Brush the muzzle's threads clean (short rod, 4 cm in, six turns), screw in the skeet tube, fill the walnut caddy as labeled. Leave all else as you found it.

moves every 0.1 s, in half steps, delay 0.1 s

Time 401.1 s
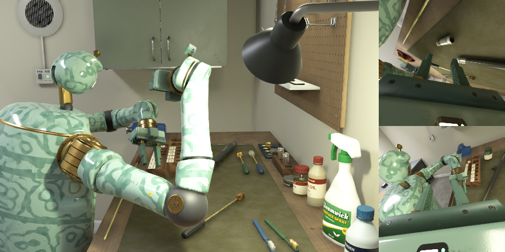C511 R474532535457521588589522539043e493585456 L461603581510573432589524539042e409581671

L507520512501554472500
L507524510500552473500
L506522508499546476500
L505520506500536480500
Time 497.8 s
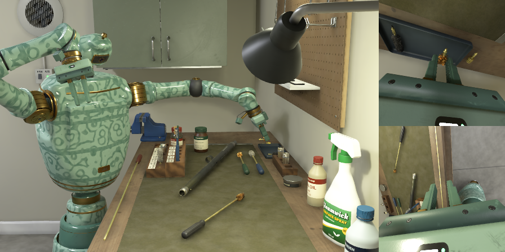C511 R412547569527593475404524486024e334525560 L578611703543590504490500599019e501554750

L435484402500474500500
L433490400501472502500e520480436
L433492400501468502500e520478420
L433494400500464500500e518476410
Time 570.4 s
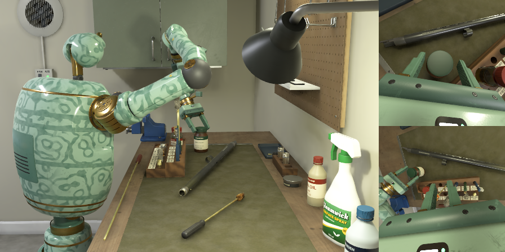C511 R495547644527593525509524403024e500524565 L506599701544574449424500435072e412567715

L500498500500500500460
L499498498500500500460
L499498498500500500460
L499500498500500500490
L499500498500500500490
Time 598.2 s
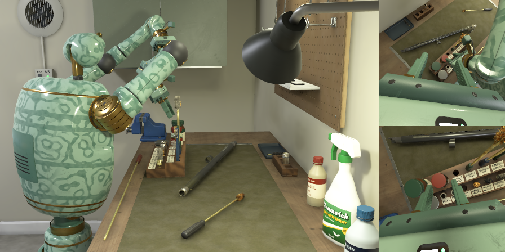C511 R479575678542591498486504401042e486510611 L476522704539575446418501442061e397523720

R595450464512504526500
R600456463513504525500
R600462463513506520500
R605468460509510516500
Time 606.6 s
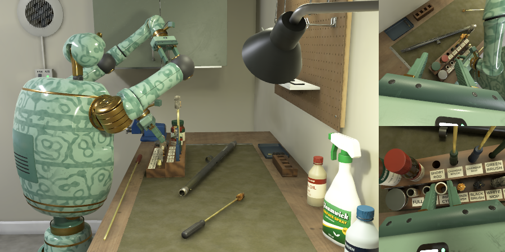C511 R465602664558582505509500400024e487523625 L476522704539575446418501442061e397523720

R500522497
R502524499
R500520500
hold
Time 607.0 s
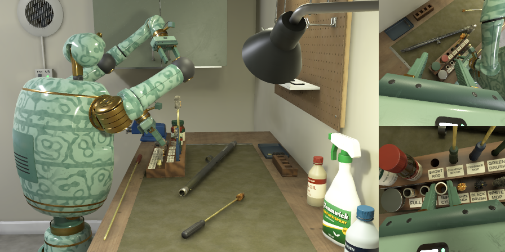C511 R465606664558582505509500400024e488526627 L476522704539575446418501442061e397523720

hold
hold
R499500498
R499502498
R499514498
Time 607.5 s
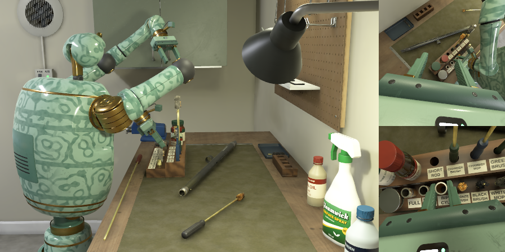C511 R465607663558582505509500400024e488526627 L476522704539575446418501442061e397523720

R500524500
R500524500
R497518500
R497508500
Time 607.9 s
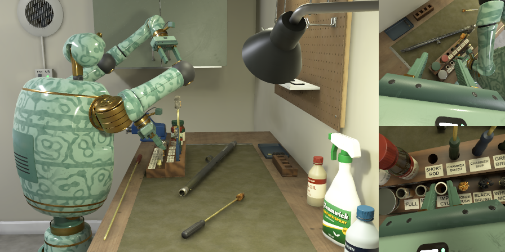C511 R466612664558582505509500400024e488530630 L476522704539575446418501442061e397523720

R499502498500500500510
R499500498500500500509
hold
hold
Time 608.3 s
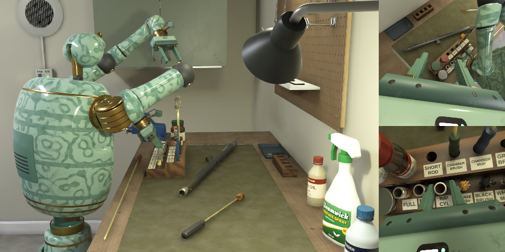C511 R465612663558582505509500400033e488530630 L476522704539575446418501442061e397523720

hold
hold
R494490499
R486480498
R476466498
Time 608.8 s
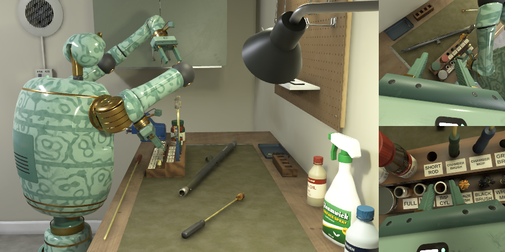C511 R464610663557582505509500400033e487528630 L476522704539575446418501442061e397523720

R470454497e492480499
R468428494501498504500e497466480
R470406490503496510500e501450457
R481392481505496514500
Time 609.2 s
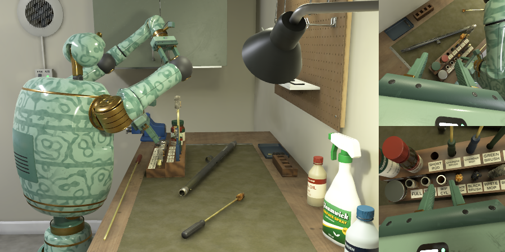C511 R457593662553584508511502401033e486521625 L476523704539575446418501442061e397523720

R497386475506496518500
R511388467508494521500
R520392460508494521500
R527396453507494520500
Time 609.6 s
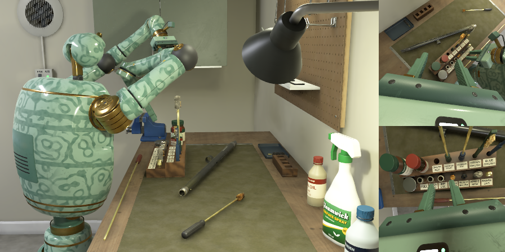C511 R460569655540591514514509401033e492512602 L476522704539575446418501442061e397523720

R531400447508492517500
R535406439508494511500
R540408433509494508500
R541416425508496507500
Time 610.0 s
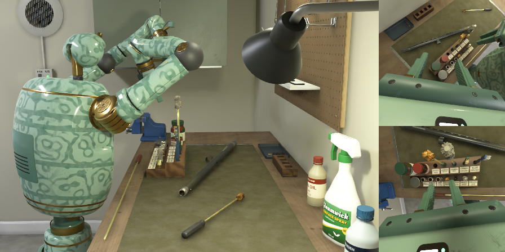C511 R467552644531593521518516403033e495512576 L476522704539575446418501442061e397523720

R542424422506496505500
R536440428504498505500e496528424
R530456440502498503500e499530446
R518476464501500502500
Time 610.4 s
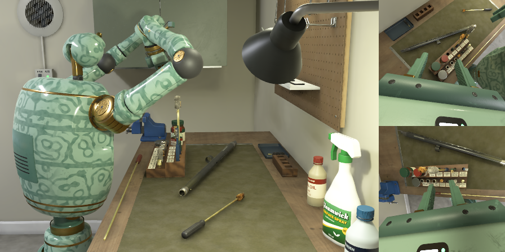C511 R475538629527593526520521404033e494518558 L476522704539575446418501442061e397523720

hold
R502498499
hold
hold
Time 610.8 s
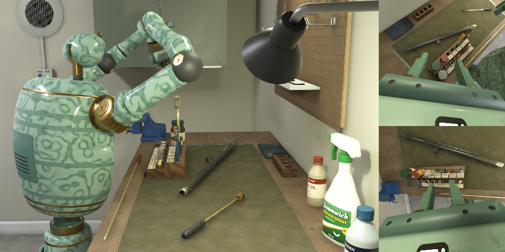C511 R476537627527593526519521404033e494518556 L476522704539575446418501442061e397523720

B497496495
B493490487
B487483478
B482477469
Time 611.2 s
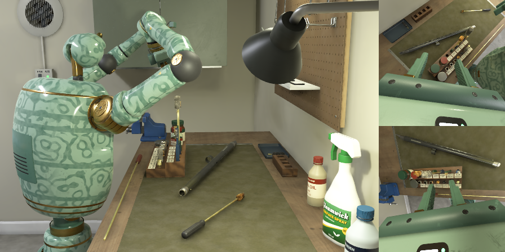C511 R477537620528593524516521403033e492518547 L480523696537574444416501445061e402523714

B478473462
B475469456
B473466452
B472464450
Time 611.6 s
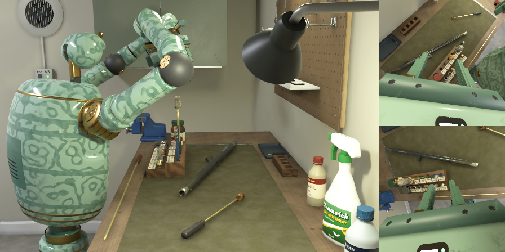C511 R478537590531593521503521402033e484518516 L491523665530575440410501456061e416523694

B471464450
B473467453
B475469456
B478472461
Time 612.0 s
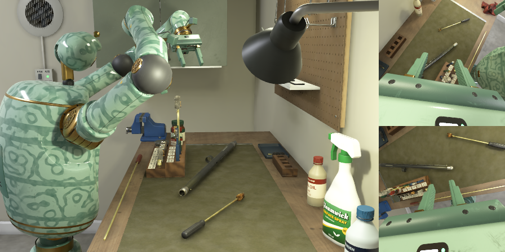C511 R475537556533593516489521403033e470518483 L498522628521575437405501470061e428523668

B482477469
B487483477
B492490486
B497495494
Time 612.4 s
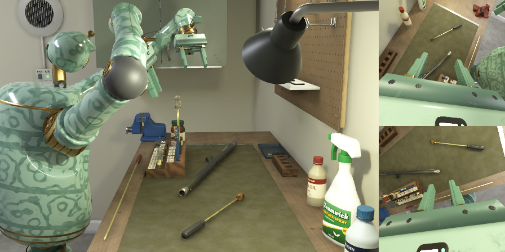C511 R471537538535593514482521404033e461518466 L500522609516575436403501477061e433523654

B500493493
B499485483
B497475471
B496467462
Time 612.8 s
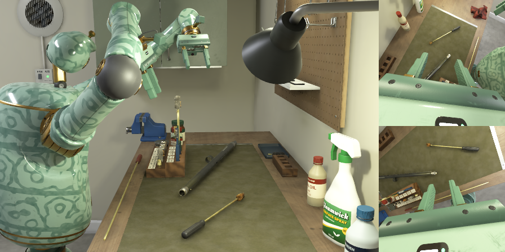C511 R471537525535593511476521405033e458518456 L505522594512575434401501483061e439523645

B495460454
B494455448
B493452445
B493452446
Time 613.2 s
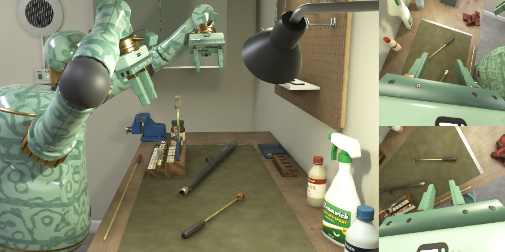C511 R469537490537593506461521410033e445518426 L512523553501575434400501499061e455523616

B494453447
B494457451
B495463458
B496471467
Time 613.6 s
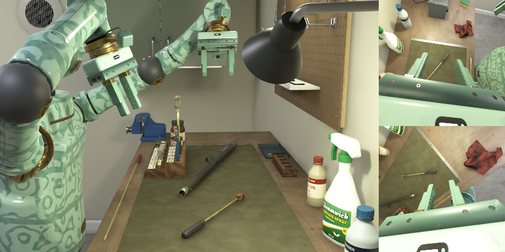C511 R462537460537593501449521416033e428518399 L513522516492575434401501513061e465523585

B498480477
B499490488
hold
hold
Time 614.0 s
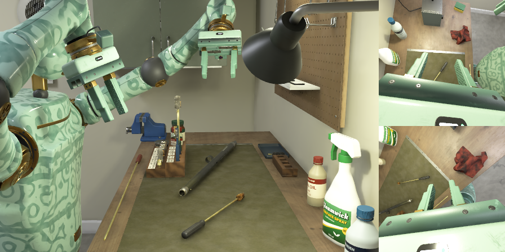C511 R459537454537593500447521418033e422518391 L513522509490575434401501516061e468523576

hold
hold
L498502497499502498477
L497516502497514492500
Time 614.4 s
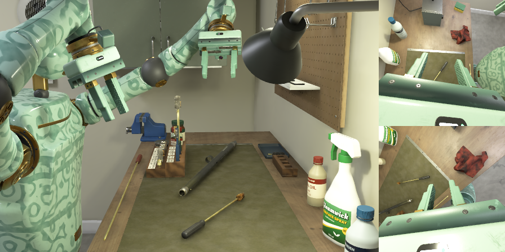C511 R459537454537593500447521418033e422518391 L513523509490574434402502517047e468524576

L495532506494528482500
L494548505491540474500
L492560503489546471500
L491562504487550470500
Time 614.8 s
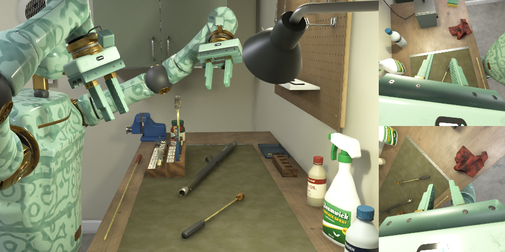C511 R459537454537593500447521418033e422518391 L511534510484572433414523545038e471533583

L491558504487550470500
L492552503489550468500
L492550503489552468500
L492546503489550468500
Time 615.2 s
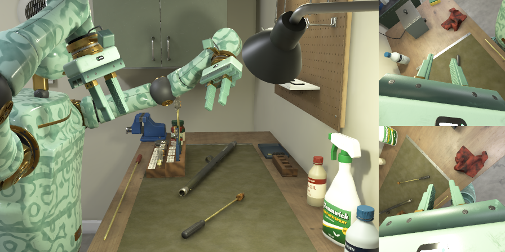C511 R459537454537593500447521418033e422518391 L510546511475571434444546569038e473541586

L494544505487550470500
L494540505487550470500
L492540503489550468500
L492538503488550467500
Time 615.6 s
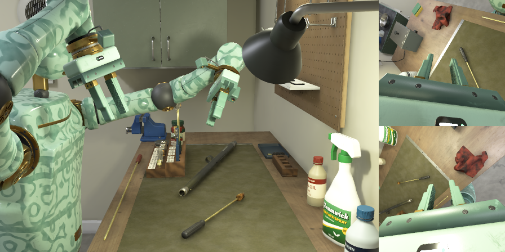C511 R459537455537593500447521418033e422518391 L508555511468571438485561578038e474545587

L495538504488550467500
L495538504488552467500
L495538504489552468500
L495536504489550468500
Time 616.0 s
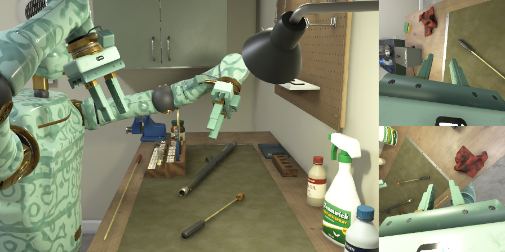C511 R459537455537593500447521418033e422518391 L508562512463574443524567571038e474547586

L495536504489550468500
L495538504487550470500
L495538504487550470500
L495538504488550467500
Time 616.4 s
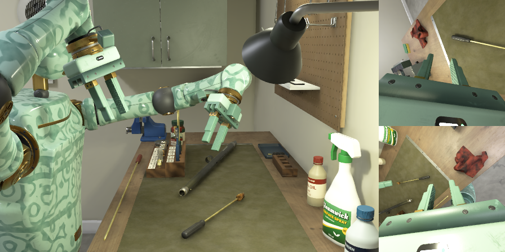C511 R459537455537593500447521418033e422518391 L507572513461578451566561544038e475548585

L495540504488550467500
L498542504489550468500
L498546504489550468500
L497546502487550470500
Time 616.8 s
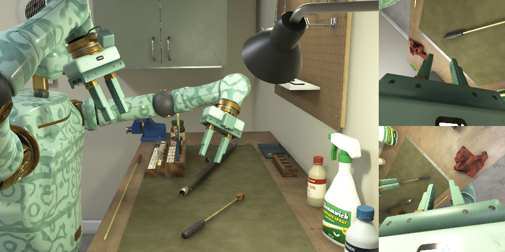C511 R459537454537593500447521418033e422518391 L506580513463583457588546514038e475551586

L496548501487550470500
L497552500486550468500
L497558500488550467500e500532510
L496562498489550468500
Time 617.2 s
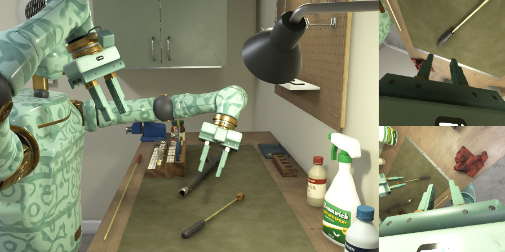C511 R459537455537593500447521418033e422518391 L506593513469587462593520471038e475556588

L495564496489548468500
L494560495490542473500
L494548495492534479500
L498526497496520488500
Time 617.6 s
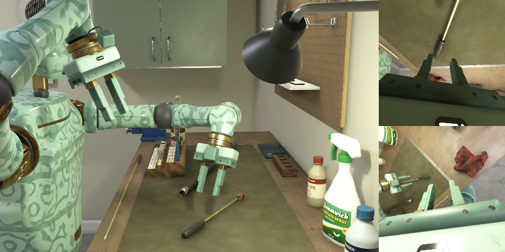C511 R459537455537593500447521418033e422518391 L505604512475590464584502446038e474562589

L499508498
hold
hold
L484528485
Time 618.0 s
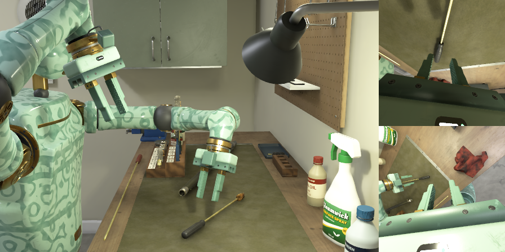C511 R459537455537593500447521418033e422518391 L505606512475590464582500443038e474563589

L467556469500498500500
L465566466
L474558472500498500500
L483544480
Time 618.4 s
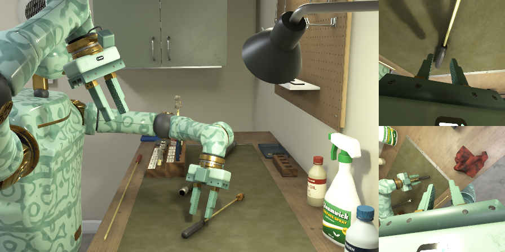C511 R459537454537593500447521418033e422518391 L498620505475590464583501445038e474571587

L489530486
L494518492
L498510497
L499504498
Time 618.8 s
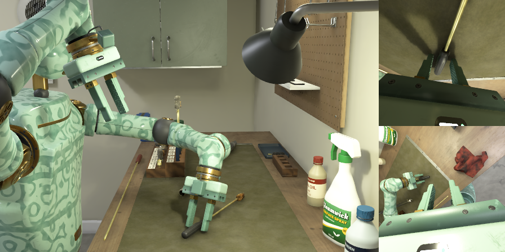C511 R459537455537593500447521418033e422518391 L497623503476590464583500445038e474574586

hold
hold
L497502500499500498462
hold
hold
